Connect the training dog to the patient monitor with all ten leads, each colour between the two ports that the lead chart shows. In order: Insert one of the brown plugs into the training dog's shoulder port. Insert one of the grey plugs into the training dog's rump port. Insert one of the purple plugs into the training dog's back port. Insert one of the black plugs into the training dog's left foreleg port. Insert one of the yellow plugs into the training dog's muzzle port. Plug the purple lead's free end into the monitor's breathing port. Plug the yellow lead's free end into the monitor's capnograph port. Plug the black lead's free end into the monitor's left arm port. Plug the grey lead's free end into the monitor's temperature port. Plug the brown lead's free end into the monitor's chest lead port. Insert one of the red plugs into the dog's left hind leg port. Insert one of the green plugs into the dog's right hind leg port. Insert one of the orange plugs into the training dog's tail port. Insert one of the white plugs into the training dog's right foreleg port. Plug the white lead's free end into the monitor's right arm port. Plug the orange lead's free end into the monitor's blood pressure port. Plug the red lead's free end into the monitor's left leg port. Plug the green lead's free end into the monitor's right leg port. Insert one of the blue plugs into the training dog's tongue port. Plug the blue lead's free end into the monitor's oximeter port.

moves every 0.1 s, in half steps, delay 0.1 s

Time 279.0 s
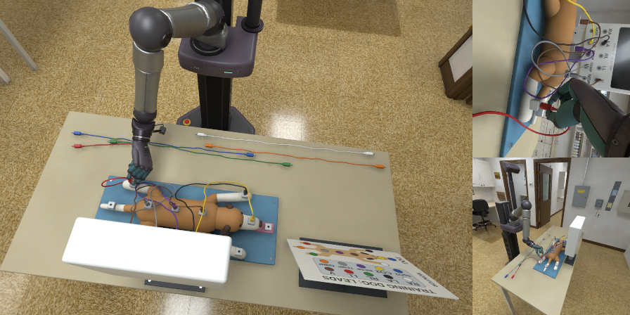C564 R427745347439558447562493422003t512537623i516566626m507545562r490543556l478541551e461628399

Rt503493501i500501499m500498507r500499505l500499503
Ri500498500m499499507r500499503l501498505
R508496507m499500502r500501505l500500503
R520488518t501499500m500500502r500499505l500500503
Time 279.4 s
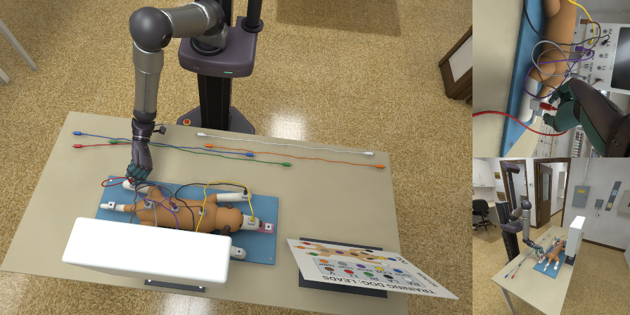C564 R427745347439558447562493422011t514529624i515567625m506542571r490541561l478540556e461628399

R533478527m500500502l500500502
R541470534r500500502
R552458538501500498500r500500501
R568444547502502497500m500501501r500500501l501500501
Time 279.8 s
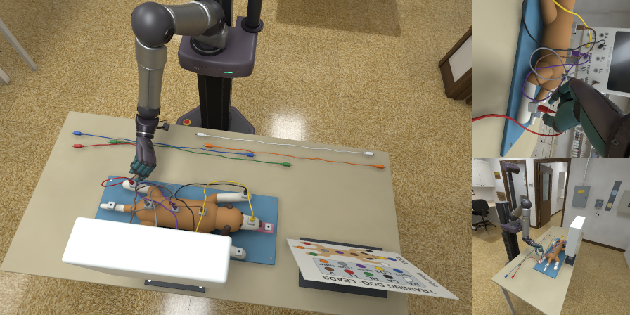C564 R432741351439559447562493422011t515528624i515566625m506542573r490541565l478540559e464623402

R587444546505504487500m500501501
R606458540507510474500m500501501
R616478530511512463500m500501501
R620492523514514458500
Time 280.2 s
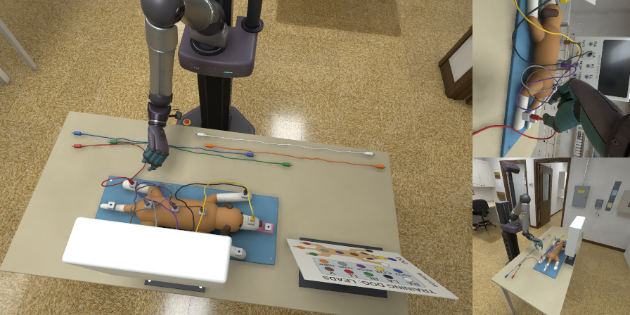C564 R447734358443565450558490419012t515528624i515566625m506543573r490540566l479540559e472612409

R617500519515516456500
R617502519514516455500
R617504517515516453500
R617504517515516453500e517482519
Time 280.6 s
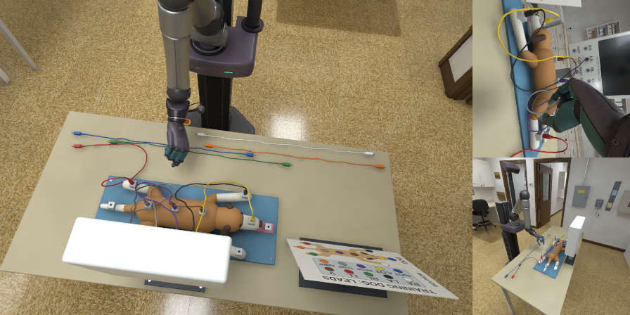C564 R467734361458582461547483414012t515528624i515566625m506544574r490540566l479540559e478607413

R617504517515516453500
R616504518515516453500
R616506518515516453500
R615506516515516453500
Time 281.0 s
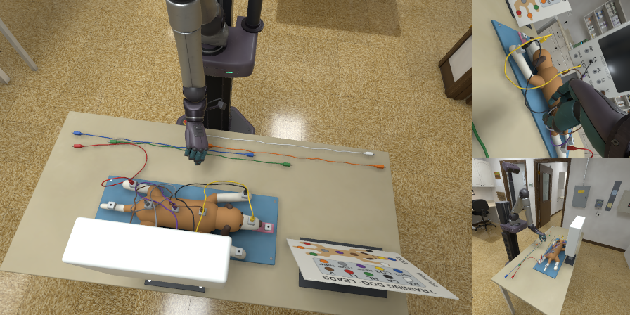C564 R487736364478593471534480408012t515528624i515566625m506544574r490540566l479540559e481605415

R615506516514516455500
R615508516515516456500
R614508517515516453500
R614508517515516453500
